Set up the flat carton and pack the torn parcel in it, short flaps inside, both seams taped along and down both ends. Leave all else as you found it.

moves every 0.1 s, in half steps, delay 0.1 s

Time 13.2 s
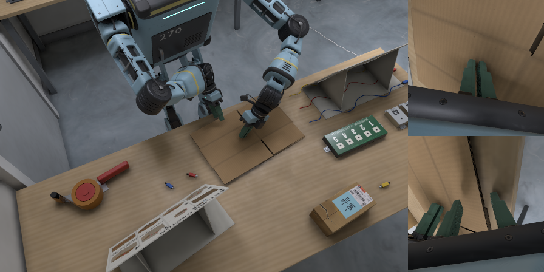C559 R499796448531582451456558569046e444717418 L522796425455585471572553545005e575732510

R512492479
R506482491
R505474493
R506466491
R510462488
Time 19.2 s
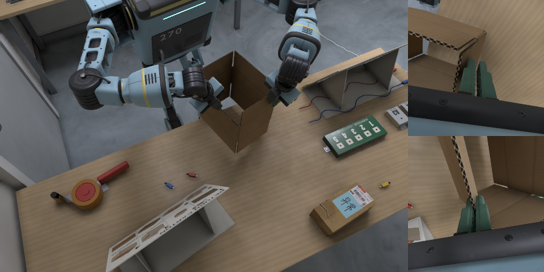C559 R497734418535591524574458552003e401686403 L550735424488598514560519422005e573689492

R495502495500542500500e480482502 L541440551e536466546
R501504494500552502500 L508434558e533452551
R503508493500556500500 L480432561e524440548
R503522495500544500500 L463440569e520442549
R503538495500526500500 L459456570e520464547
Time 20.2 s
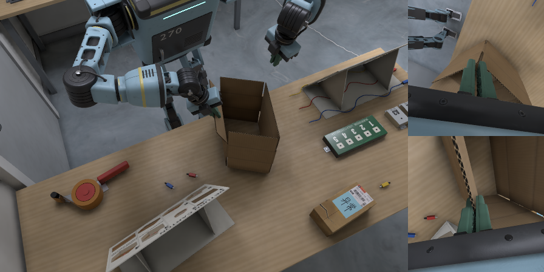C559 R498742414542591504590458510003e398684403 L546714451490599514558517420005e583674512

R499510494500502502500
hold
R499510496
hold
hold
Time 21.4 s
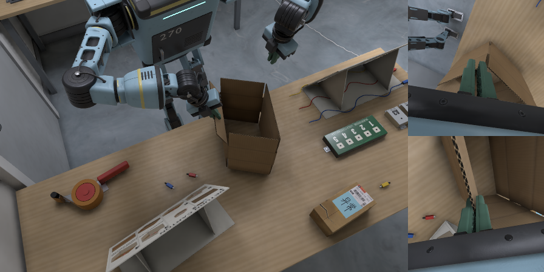C559 R498742413543590504590457509003e397685403 L545714452489598514558517420005e584674512

hold
hold
R500506500500500502519 L486506503491472498500
R498504498500500502540 L470512504481444498500
R490484500 L467512507475434499500
R479454498500500500531 L467512507475434499500
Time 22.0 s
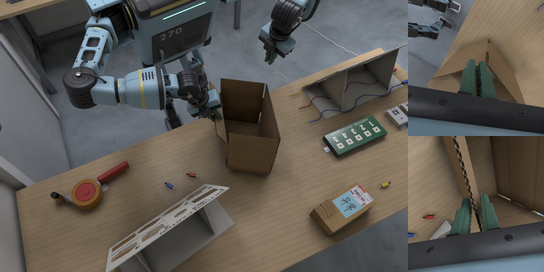C559 R497743412542591504590458509024e398685403 L542715453489599505573512433005e586674516

R473422497 L467510507477434497500e508488529
R473406495498496502519 L469512506477434498500e505484525
R496430489491474508500 L469510506477434498500
R521470482484452511522 L465514509479438498500
R536490476478440515500 L445520511484456499500
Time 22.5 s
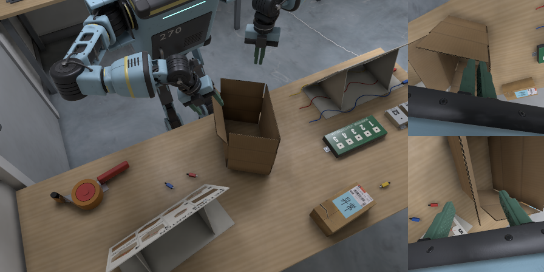C559 R493724411538592505589461523078e397676404 L532718455498597475600500493005e587671522

R537498472477434517523e572490502 L429528514492476500500
R535500472479432517500e573488506 L449518510498490500500
R536498474480432514505e571494508 L480506504
R538496474480432514500e572496512
R538498474483430516500e577500515
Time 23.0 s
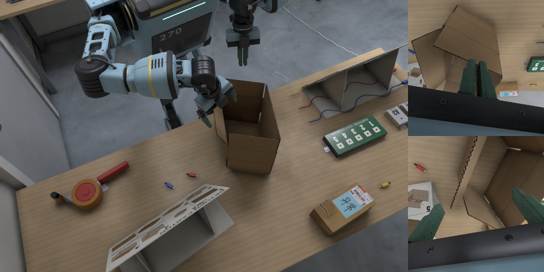C559 R502723404523597505566481573110e413675405 L520722457503595469600500510005e584669515

R538500474487430517500e578498521
R535500472489430517500
R537496472489430517500
R534498477491436514500
R522500485494460509500
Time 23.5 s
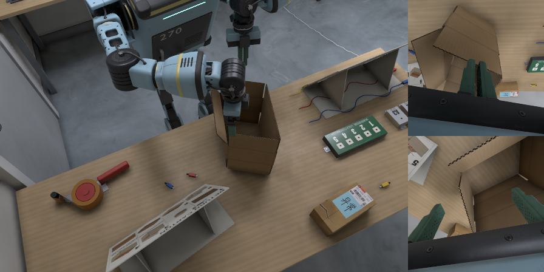C559 R513723396503600502502498600110e438675413 L521722457503595470600500510005e584669515

R507500493496486503500
hold
R498500500500500500500
hold
hold
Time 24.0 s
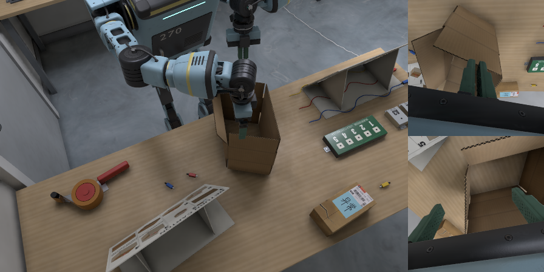C559 R514723395500600500490500599110e440675414 L521722457503595470600500510005e584669515

hold
hold
L498500502
hold
hold
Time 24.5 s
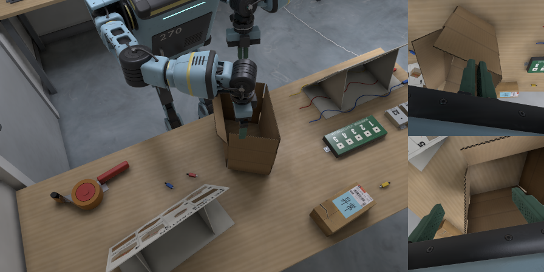C559 R514723395500600500490500600110e440675414 L521722457503595470600500510005e584669515

hold
R502544508 L506546489489498498500
R504582518500498500500e494534489 L510586478481498498500e509546496
R507580523e496532493 L507582472484500499500
R507544523e497518496 L502548469487500498500
R503522524e498508498 L499524465489500498500
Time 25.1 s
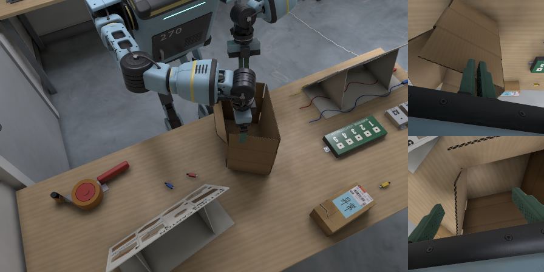C559 R516736399500600500489500599110e440681413 L522736452504591460599500511005e585678513

R499510525 L500510459490500500500
R499504527500502500500 L503506453485502499500
R497508533500506500500 L507512452484506499500
R494512542500510500500 L511518455482510500500
R493518546502514500500 L512522459482514500500
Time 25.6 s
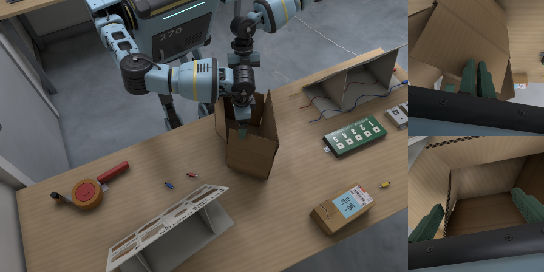C559 R515739405500600499492501600110e439682412 L523740442504587451600500508005e584681511

R497524544502516502500 L511526465484516499500
R497528537504516501500 L512528471486518501500
R498530529504516501500 L512526479486518501500
R498530523504516501500 L511522485488516500500e511516522
R500530518504516501500 L511520492490514500500
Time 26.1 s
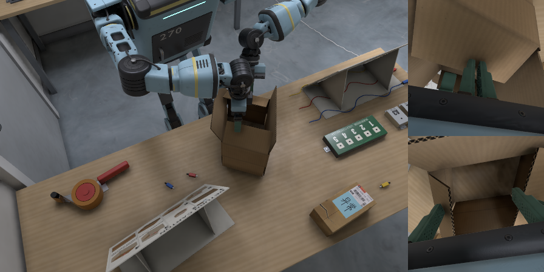C559 R515744414501600498508502600110e438683411 L526746434494578438600500492006e588690516

R499528516504514501500 L509518492492514502500
R498530513505514503500e504508501 L507518494492514502500
R500528510505514503500 L509516494492514502500
R499526506504514501500 L509518496494514501500
R499526506504512501500 L507518496494512501500
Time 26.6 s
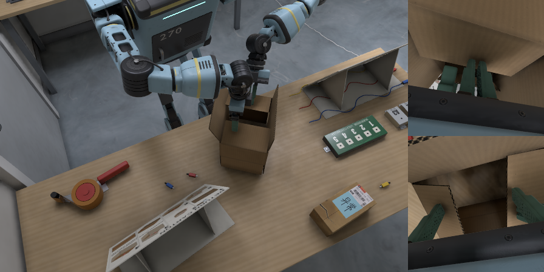C559 R515748418500600498520502598110e439684412 L528750432486573433598500480005e590693521

R499526504504508501500 L504518499494508501500
R499524504 L502518500495504503500
R500522502502502500500
R500520500502502500500
L500504500
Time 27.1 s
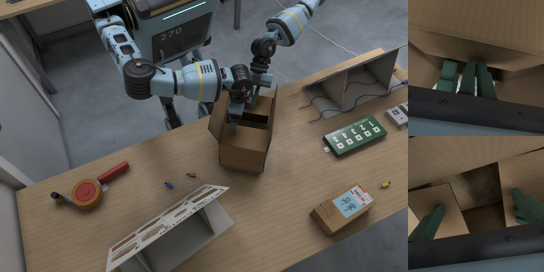C559 R515754419500600499526501597110e439687412 L529753432480569430596500473005e591696524

hold
hold
hold
L512474520513502503500
L526446540526504507500
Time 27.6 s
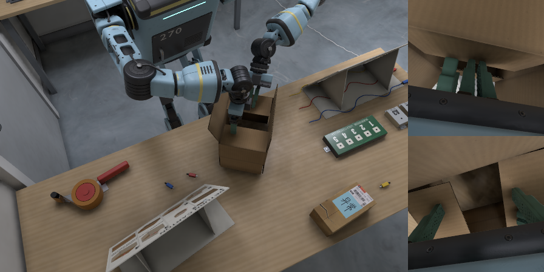C559 R515755419500600499526501597110e439688412 L530751433480571433596502473005e591694525

L532428545530504508500
L532430545533504510500e504454540
L533428542533504510500e506486538
L547434531537506511500e502492518
L562442516541506510500
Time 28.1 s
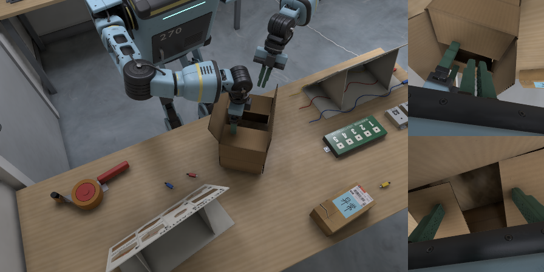C559 R515755419501600499526500597110e439688412 L538734444472584453595516472005e593683535

L576454495541506510500
L585470477539506510500
L574494461539506510500
L551520451538506509500
L523542444538506505500
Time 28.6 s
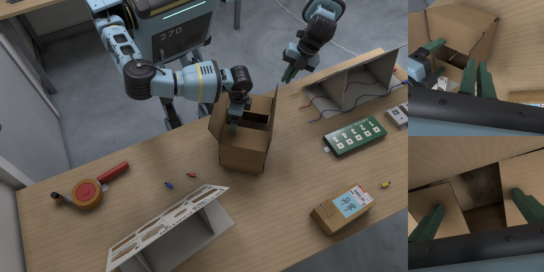C559 R515754419500600499526500597110e439687412 L559728437461592491591536477005e588681519

L497556445533504503500e447516388
L474546462523502503500
L460524486513502502500
L452510504505500505500
L443510512502500510500
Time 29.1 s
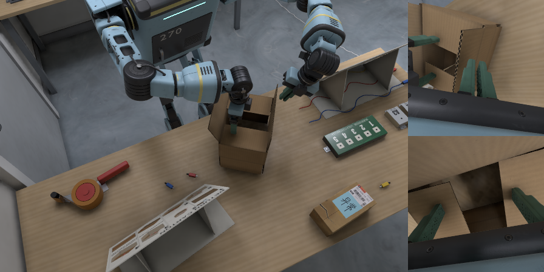C559 R515755419501600500526500597110e439688412 L554737429459591509589542482005e580684502

L443518512503500514500
L449528510503500514500
L457540509503500514500
L467546507503500514500e500526498
L480546504504500511500
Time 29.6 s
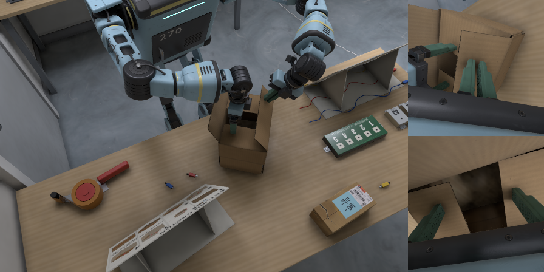C559 R515755419500600500526500597110e439688412 L541743432448585510583553483006e580689502

L492542502504500509500
R500476498500498498500 L502542500502500510500
R499424494499496494500 L508544498502500508500
R496390491498494492500 L510538498503500505500
R490388492498492490497e466440495
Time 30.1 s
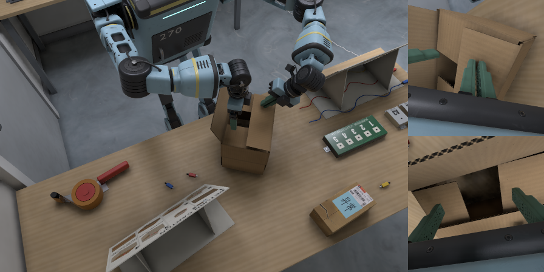C559 R515741418504600499524500597110e436681411 L540752432439578512577562484004e579697501

R472410491498492488500e447448488 L502512500
R447434490497496486500
R420460488499498484495
R399482486498498482492
R401508485497500484500
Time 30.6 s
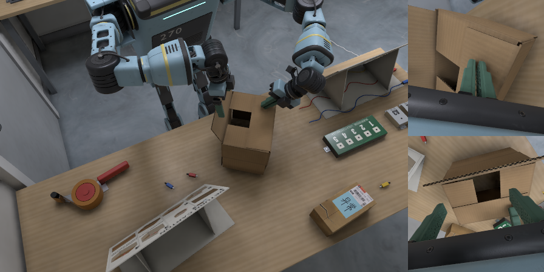C559 R501725416517598496519500598099e419673407 L540752432439578512577562484004e580698501

R422532485498500488500e398520492
R458558484501500494500
R494580481
R517570482
R532528485500500500500
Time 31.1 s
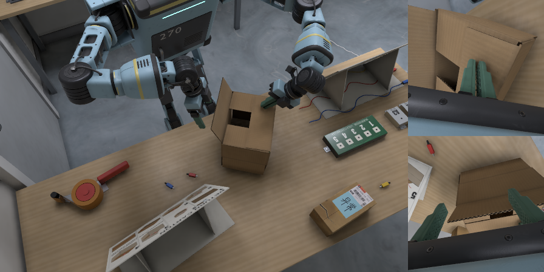C559 R488739411525597496519500598099e398683403 L540752432439578512577562484004e579697501

R543496489497500495500
R553486489498500490500
R557490488498500488500
R559500488497500486500e529502500
R557512488497500486500
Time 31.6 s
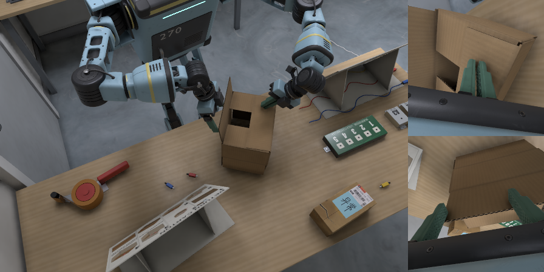C559 R502738409533594494519500598099e407683403 L540752432439578512577562484005e579697501

R551522488497500486500
R543532491497500486500
R537540490497500486500
R527548494497500486500
R516550497498500488500
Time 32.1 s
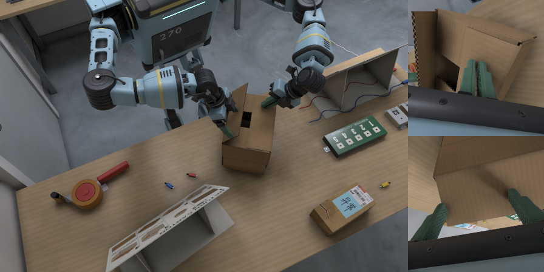C559 R512744406543590491519500598099e412688403 L540752432439578512577562484005e580697501

R505548497498500490500
R500546498498500490500 L500512500500500498518
R496540499501500494500 L498510500499500494500
L496508503498500490535
L496512503499500484500
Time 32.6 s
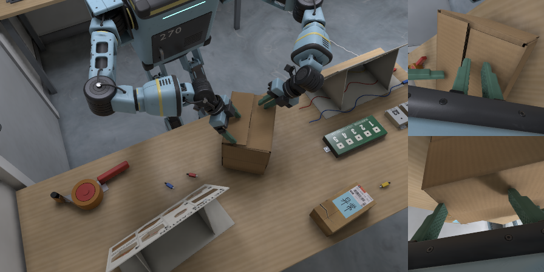C559 R514752406553584489519501598099e409696403 L539751432440579511578561484026e580697501

L495516503498500480525
R494514499 L489516504498500478500
Re500496500 L489518504497500476523e497474496
L485518505497500474500
L487524505496500470517
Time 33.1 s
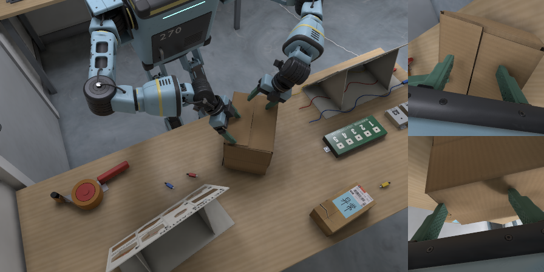C559 R514752406553584489519501598099e409695403 L534749433456590508588544482072e580690502

L485524505498500468500
L487528505496500462500
L487530505494502460500
L491532506494502460500
L493526506496502472500
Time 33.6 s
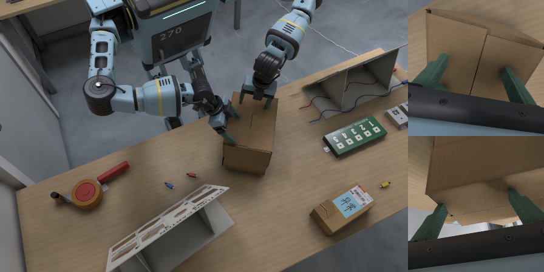C559 R513752406552585490519500598099e409695403 L530753434495600500598505481087e574679496

L496520503500500490500
L498516502
hold
hold
hold
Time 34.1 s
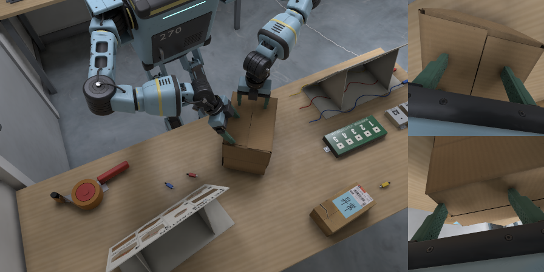C559 R513752406552585489519500598099e409695403 L530753434500600499598500480086e573678495

L501508504e498496498
L501502504
L509502502
R496508499 L518504498502498502500
R472484504 L518514498
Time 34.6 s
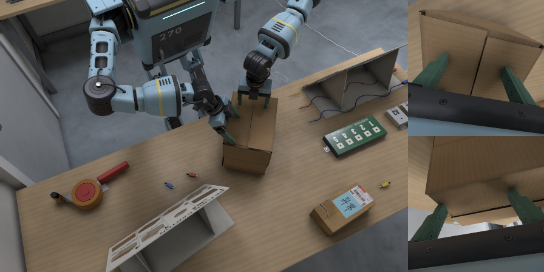C559 R513752406552585489519500598099e409695403 L531753434500600499598500480086e573677495

R442458504495496505490 L510522500
R418442478468472515500
R402448448441446530480e434434505 L502518502
R388448431429436543500e431430512
R379448429433438550491e430436518
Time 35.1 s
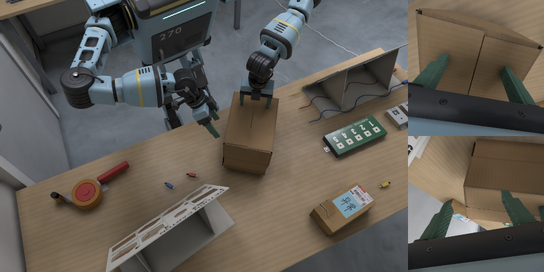C559 R494740400544587476491531595079e396685403 L532753434499600499598501481085e574678495

R367466427450444557500e423452522
R355490429470452561490e425474523
R348502437486456562500e422486526
R341506451496456562495e418494529
R338506466506456558500e417506533
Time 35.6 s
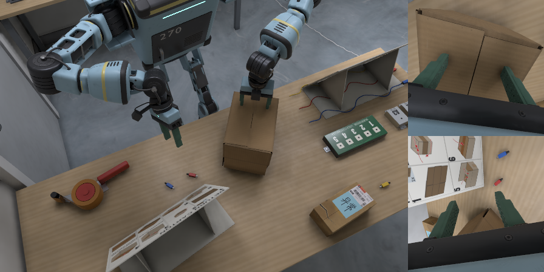C559 R456734382513591460431537562055e375675409 L532753434499600499598501481085e573677495

R341516479517458552500e417520535
R366552484534480526500e429532533
R392600491547506501500e442546528
R401618496548522486500
R399610496541530479500
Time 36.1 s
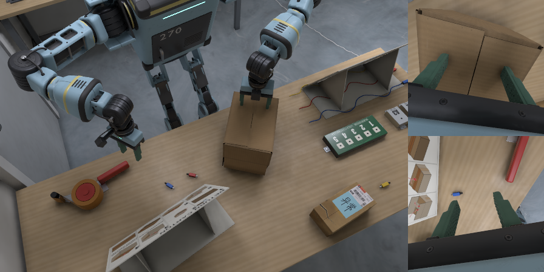C559 R420749378498599488415505553055e355682418 L532753434499600499598501481085e573678495

R391600498533534481500
R381590498527536482500
R373578495520538486500
R375562497512536489500
R422536497505522495500
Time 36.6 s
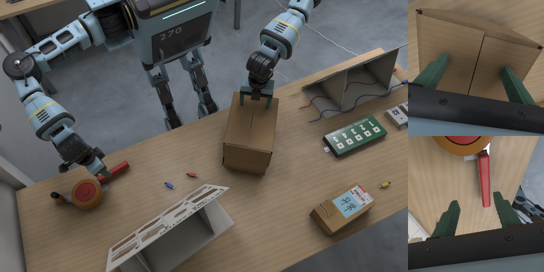C559 R387774377515598512437500578055e340694430 L532753434499600499598501481085e573678495

R475512499
hold
R504500497
hold
R502506500504500497500
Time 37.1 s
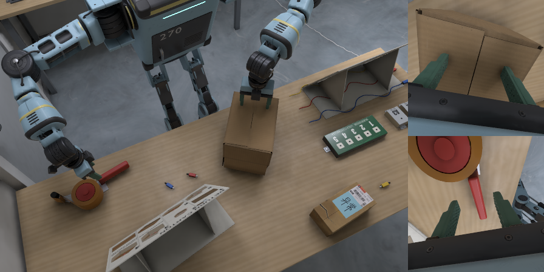C559 R381777377517598512442500582055e337695434 L532753434499600499598501481085e573678495

R512530508516500480500
R521556514527500464500
R523566514525502462500
R523564512517502472485
R516558509511500483500
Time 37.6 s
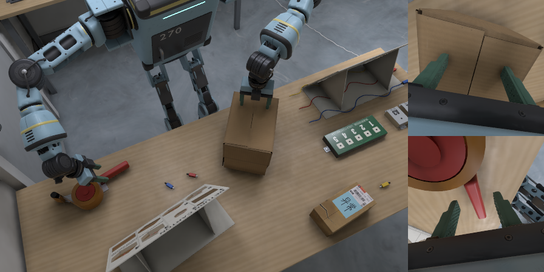C559 R385788380539588527443500582055e342698428 L532753434499600500598501481085e573678495

R511548504506500491460
R504528501502500498460
hold
hold
R500504500
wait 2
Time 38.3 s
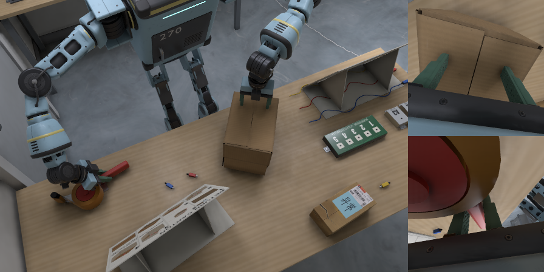C559 R387796381544584531443501582022e347703423 L532753434499600499598501481086e573678495

R506458501500502500500
R516412499501502496500
R548398494502506487500
R577410497502508479500
R597420495503510473500
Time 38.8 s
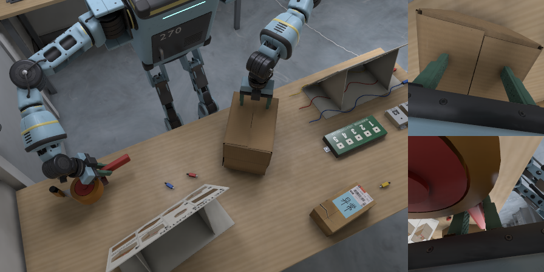C559 R393780381551580530446503584022e343699427 L532753434499600499598501481086e573678495

R601424494504512471500
R603424495504514471500
R601424496504514471500
R601424494504512471500
R601426494504512471500
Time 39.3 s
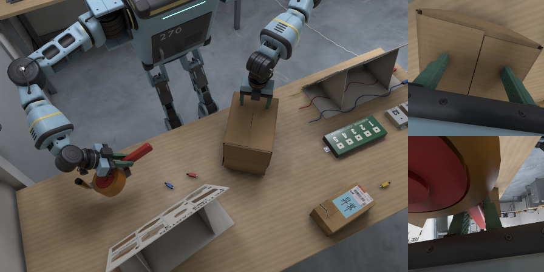C559 R421760381575561526458513590022e342697427 L532753434499600499598501481086e573678495

R601424494504514471500e510492490
R599426496502514471500e514498487
R599424494502514469500e516512487
R599426496504514469500e518526486
R589434496504512471500e518536488
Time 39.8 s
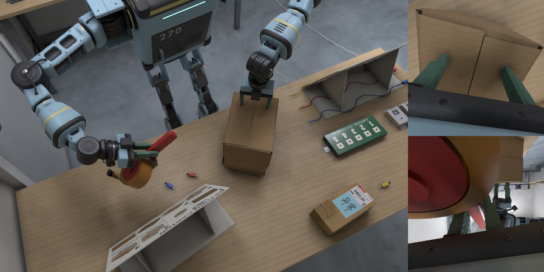C559 R448739380592535518474519595022e346698424 L532753434499600500598501481086e573677495

R577442499505512473500e517544493
R573444497504512471500e521552494
R580440500505512466500e531566492
R586436501507512464500e541576492
R592432502506514460500e554592495
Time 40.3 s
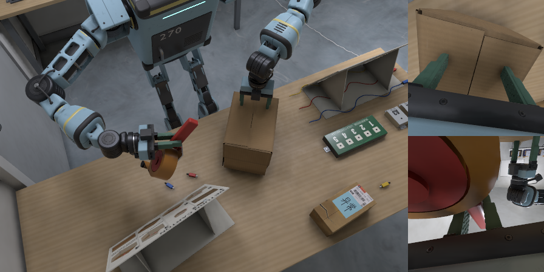C559 R472721380600502509491519598022e355716420 L532753434499600500598501481086e573678495

R596424501507516454500e578610501
R596426503508516451500e602624510
R592426502508518451500e625624522
R590428500509518453500e641610531
R588428502509516453500e655588538
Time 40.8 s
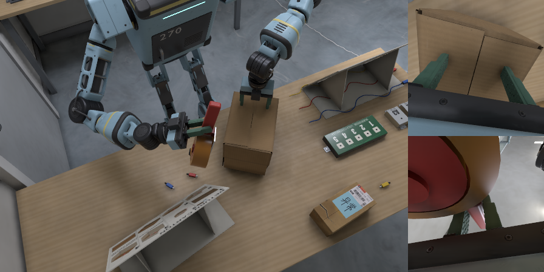C559 R495703380593463494511512599022e377740422 L532753434499600500598501481086e573678495

R564450503507512466500e615554532
R529480502
hold
hold
hold
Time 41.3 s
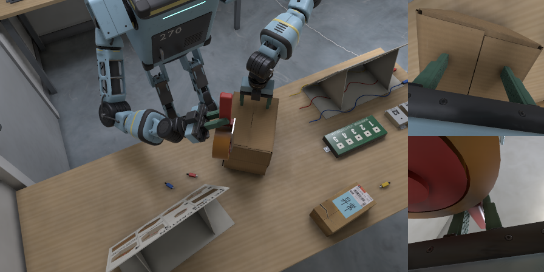C559 R505694381584447486519505598022e399753428 L532753434499600500598501481086e573678495

R504500499498500498500
L502518500
L498518498 B500502500
L493518495 B500506500
R504498499 L488518490 B500509500
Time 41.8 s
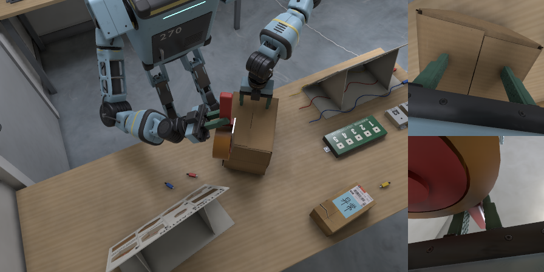C559 R505695381583446487519505598022e400753428 L532753434499600500598501481086e573678495

L485518489 B500512500
L483518487 B500513500
L481518488 B500513500
L482518489 B500512500
L486518491 B500510500
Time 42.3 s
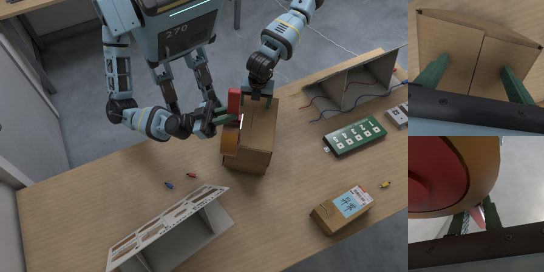C559 R511694385583446487519505598022e405753431 L532753434499600500598501481086e575678494

L491518494 B500508500
L495518497e490502490
hold
hold
hold
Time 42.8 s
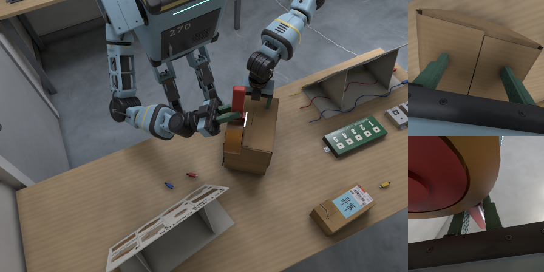C559 R514694386583446487519505598022e408753433 L532753434499600500598501481086e576678494

hold
hold
L502500498500500500500
R502500498
L502504500
hold
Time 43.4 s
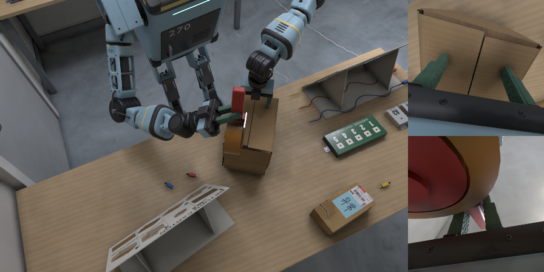C559 R513695386583446487519505598022e408753433 L532752433499600500598501481086e576677494

hold
R529500470e542496496
R552506443e583492497
R552530447e588502513
R536560464e564512526
R522584477e543516530
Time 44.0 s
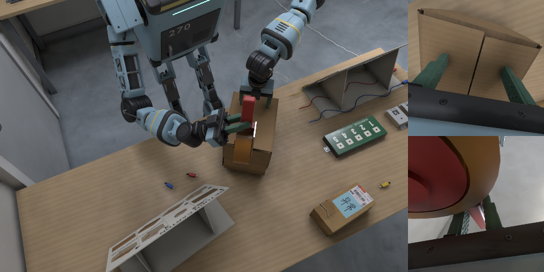C559 R521697377583446487519506598022e421752433 L532752433499600499598501481086e576677494

R513584483
R507556493
hold
R502498500
hold
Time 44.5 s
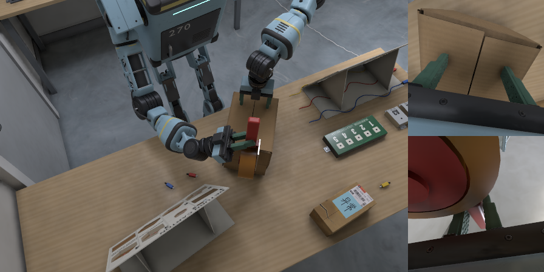C559 R524713374583446487519505598022e429755439 L532752434499600499598501481086e576677494

hold
L502512502
L502516502
L502516502
hold
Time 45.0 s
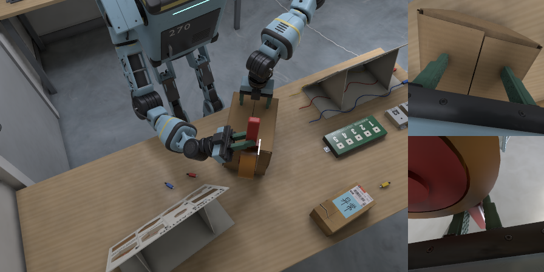C559 R524713373583446487519505598022e429755438 L532753434499600499598501481086e576677494

hold
L502516502
L502518502
hold
hold
